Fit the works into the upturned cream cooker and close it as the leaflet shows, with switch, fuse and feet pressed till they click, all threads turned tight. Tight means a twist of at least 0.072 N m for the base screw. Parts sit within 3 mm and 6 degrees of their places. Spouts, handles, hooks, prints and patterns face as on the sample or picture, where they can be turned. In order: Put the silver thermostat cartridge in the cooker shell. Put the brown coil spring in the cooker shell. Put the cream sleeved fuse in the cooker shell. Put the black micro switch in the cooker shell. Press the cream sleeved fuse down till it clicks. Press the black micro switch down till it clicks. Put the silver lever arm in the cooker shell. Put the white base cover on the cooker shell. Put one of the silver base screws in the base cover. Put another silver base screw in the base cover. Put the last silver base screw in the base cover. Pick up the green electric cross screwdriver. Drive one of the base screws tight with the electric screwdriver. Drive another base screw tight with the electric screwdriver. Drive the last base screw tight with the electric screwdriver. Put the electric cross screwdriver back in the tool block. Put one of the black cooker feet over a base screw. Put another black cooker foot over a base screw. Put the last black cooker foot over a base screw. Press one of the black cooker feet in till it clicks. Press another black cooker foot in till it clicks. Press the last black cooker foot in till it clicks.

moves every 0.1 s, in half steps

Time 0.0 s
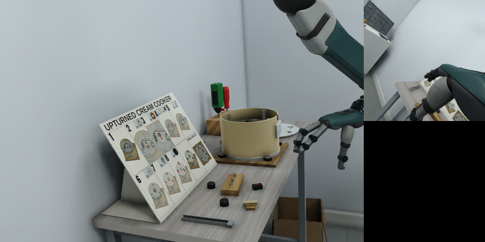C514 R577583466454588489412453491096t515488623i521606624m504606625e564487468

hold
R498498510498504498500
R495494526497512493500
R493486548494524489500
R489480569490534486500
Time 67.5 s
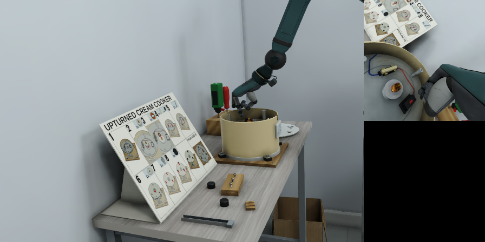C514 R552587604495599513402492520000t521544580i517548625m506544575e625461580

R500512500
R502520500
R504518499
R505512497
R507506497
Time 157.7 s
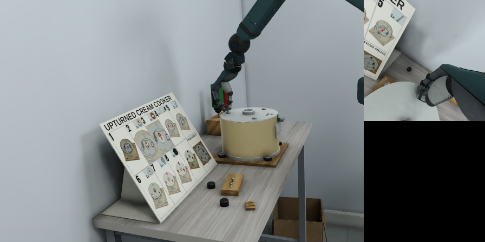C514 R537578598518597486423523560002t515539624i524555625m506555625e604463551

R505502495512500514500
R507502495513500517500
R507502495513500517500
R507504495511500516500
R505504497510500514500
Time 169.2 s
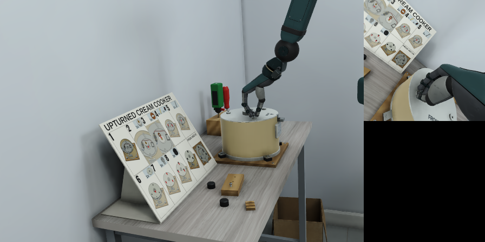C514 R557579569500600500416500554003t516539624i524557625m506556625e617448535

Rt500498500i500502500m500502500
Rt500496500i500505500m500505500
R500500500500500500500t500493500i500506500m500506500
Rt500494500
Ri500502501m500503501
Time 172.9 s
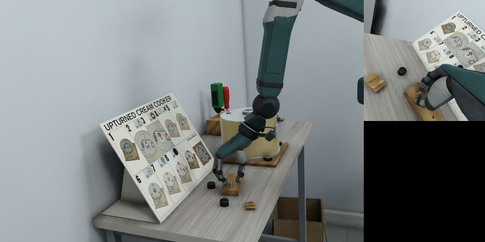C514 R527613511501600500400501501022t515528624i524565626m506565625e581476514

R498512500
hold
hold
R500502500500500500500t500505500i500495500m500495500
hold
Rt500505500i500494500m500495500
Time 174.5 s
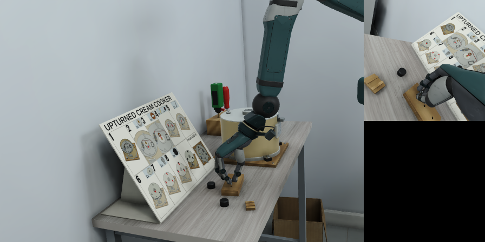C514 R527611511500600500400500501002t515537624i524554625m506555625e582474514

R500478500
R500484500
hold
hold
hold
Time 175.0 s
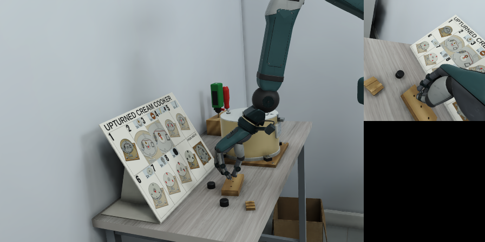C514 R527608511500600500400500501002t515537624i524554625m506555625e584472514

R506490513500504498500
R513480529500508498500i499499500
R522468547499512496500
R529458562499514492500
R534448578500518490500
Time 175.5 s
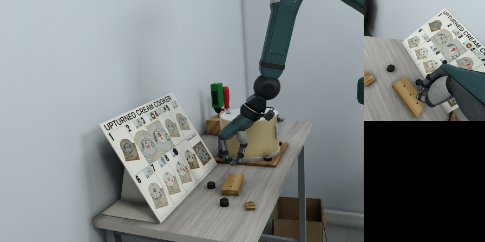C514 R532601520504600499400504509002t515537624i523554625m506555625e590465519

R539442587500520490500
R542440589500522490500
R542440591498524489500
R542442591498524489500
R544442594498524491500
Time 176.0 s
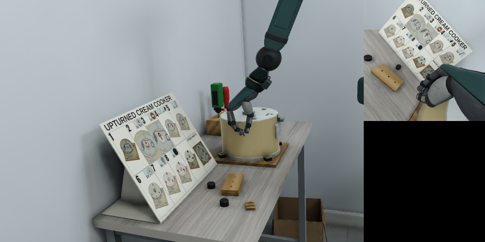C514 R544584545513599495406513532002t515537624i523554626m506555625e606453527

R544440594498524491500
R542440593496524489500
R542442593496524489500
R545446596496524491500
R548456603496526491500
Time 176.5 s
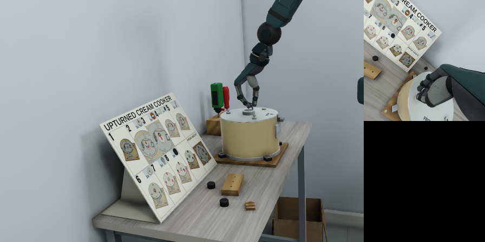C514 R554570566519598489416522550002t515537624i523554625m506555625e621446532

R550472605494528491500
R549498607494526491500
R550520605494526491500
R546532594493522493500
R540536581495518493500
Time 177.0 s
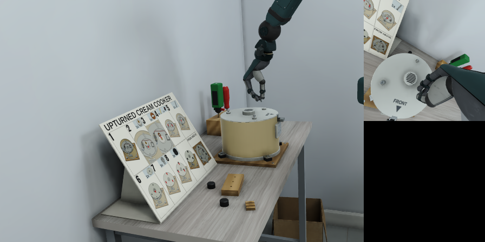C514 R567571594523595477434532568002t515537624i523554625m506555625e622449543

R530530558497512495500
R519522538498508498500
R510510520
hold
hold
hold
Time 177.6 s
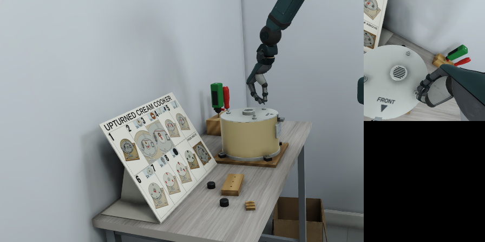C514 R571575601523594474438534570002t515537624i523554625m506555625e620452550

R500508500
R500516502
R498516502
R498510502
R498504502
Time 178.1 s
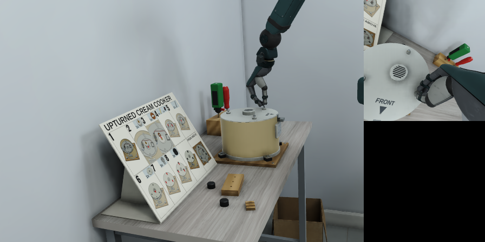C514 R571578601523594474438534570002t515537624i523554625m506555625e619454551

R497502504
R500500502502500502500
R500500500505500505500
R503500496507500507500
R505500495509500508500
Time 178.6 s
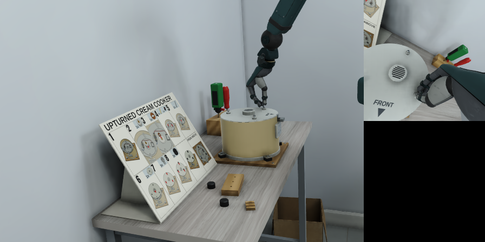C514 R570578601520595478437530572002t515537624i523554625m506555625e620453551

R505502495510500510500
R505502495512500510500
R505502495514500513500
R505504495516500513500
R505504493516500513500
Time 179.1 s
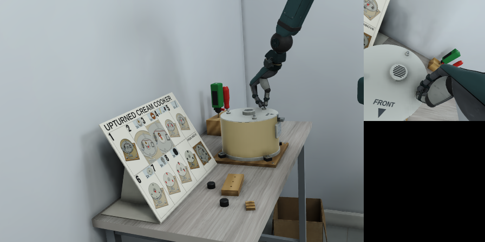C514 R571578601510599490435514574002t515538624i523554625m506555625e622451548

R505504493516500513500
R503504494512500512500
R503502496510500510500t500501500
Rt500499500i500502500m500502500
Rt500495501i501506500m500506500
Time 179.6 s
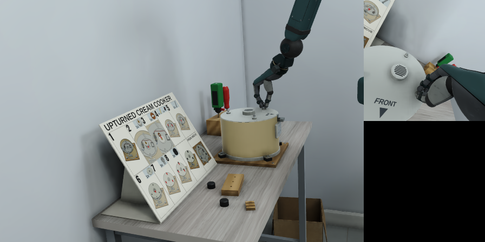C514 R572579600500600500434500575002t515538624i523554625m506555625e623450547

R500502500t500493501i501509500m500508501
Rt500493501i500508500
Rt500496500i500505500m500504500
hold
hold
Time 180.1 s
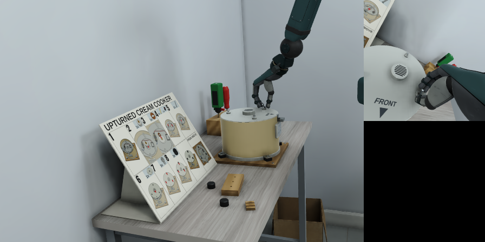C514 R572579600500600500434500575018t515530624i524563625m506563625e623450547

hold
hold
hold
R500498500
R502496500
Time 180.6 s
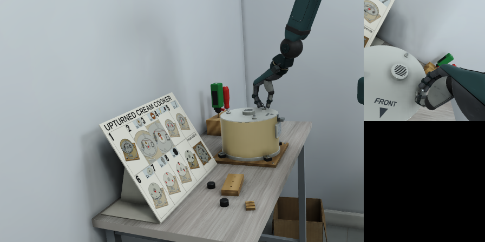C514 R572579600500600500434500575018t515530624i524564625m506564625e623450547

R502496498
R502496498
R502496498
R504496499
R504496499
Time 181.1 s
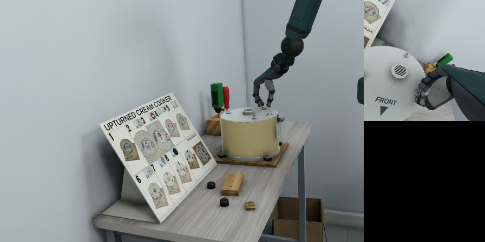C514 R572578599500600500434500575018t515530624i524564625m506564625e624449546

R502496498
hold
hold
hold
R503492505500502500500
R504484511500504500500
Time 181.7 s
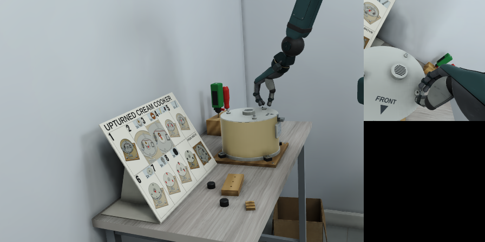C514 R573577599500600500434500575018t515530624i524564625m506564625e624449546

R509484526500506500500
R513490539500508500500
R517492550500510500500
R517492550500510500500
R517494542500508500500
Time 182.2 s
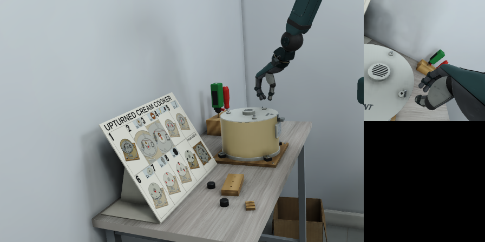C514 R576574610500600500440500580018t515530624i524564625m506564625e627449548

R511496528500506500500
R507498516
hold
hold
hold
Rt500498501i500502501m500499500
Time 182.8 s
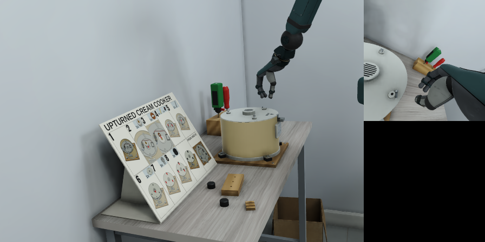C514 R578573614500600500443500582018t515530624i524564625m506564625e627450549

Rt499490502i499512503m499493496
Rt499475502i496527502m499482477
Rt500465499i493535498m500481461
Rt501468497i494529496m501489458
Ri495516496m501498477
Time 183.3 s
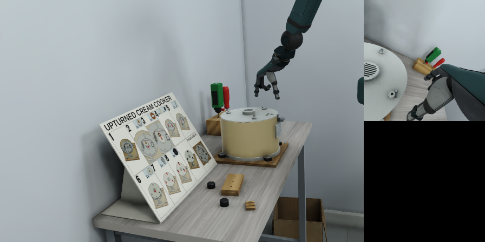C514 R578573614500600500443500582059t515497625i518600626m506543586e627450549

Rm500499491
Rt500497499m500500495
hold
hold
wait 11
Rt500502501i500498501
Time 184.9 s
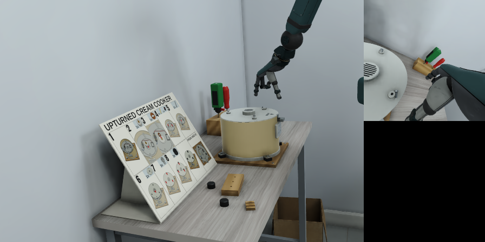C514 R578573614500600500443500582072t515488623i516605624m506543574e627450549

R498500498502496498500t500517502i500483502
R495502493507490497500t500516501
R494504489509486496500t500512500i500487500
R494504487509482494500t500505500i500491499
R492504486511482494500i500490499
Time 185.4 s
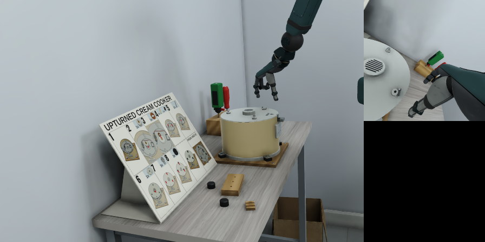C514 R577574612503600506435498576045t515505626i516586625m506543574e626450549

R492504486511482494500t500501498i500488500
R492506486509482494500t500507499i500488500
R492504486509484494500t500510499i500489500
R495504485511484494500t500511500i500496500
R495504485511482494500t500511500i500497500
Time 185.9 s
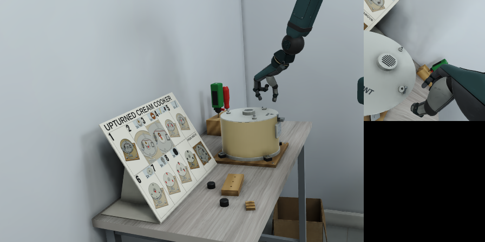C514 R575575609507598517423495563028t515513624i516570625m506543574e625449548

R492506486511482494500t500511500
R492506486511484494500t500502500i500496500
R492506486511484494500t501515497i502482495m500500498
R494504487511484494500t500502500i500499500m500501500
R495504485511484494500t501517496i501487496m500500499
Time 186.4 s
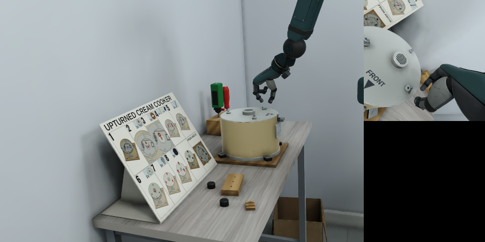C514 R574576606509595529413493549008t516528623i517559623m506543573e623450547

R493506484511482494500t499497501i498509502m500500502
R492506486511482494500t499497501m500500501
R494504487511484494500
R496504489509486496500
R496504491507490497500
